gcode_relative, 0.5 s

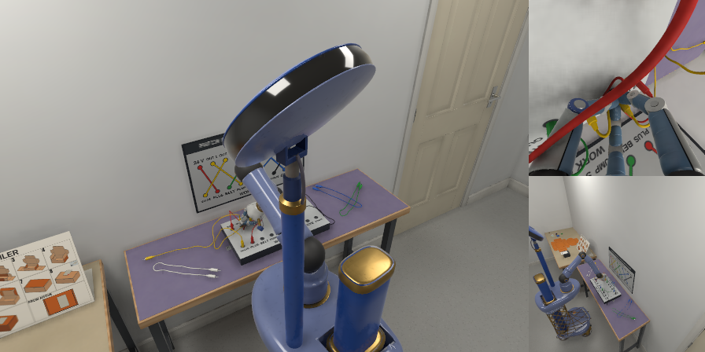R 572 -52 71, 52 39 -76, 55 53 64, 2, tips 0 -5 143, 10 4 145, -11 3 145. Base. Camera -504 500 1157, 69 -44 -57, -57 -82 -6

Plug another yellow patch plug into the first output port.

G91 G1 X0.0 Y0.0 Z0.0 A0.0 B0.0 C0.0 S25.0
M100 (thumb) 0.0 -18.2 4.9
M100 (index) 17.8 10.4 6.7
M100 (middle) -16.6 10.0 6.5
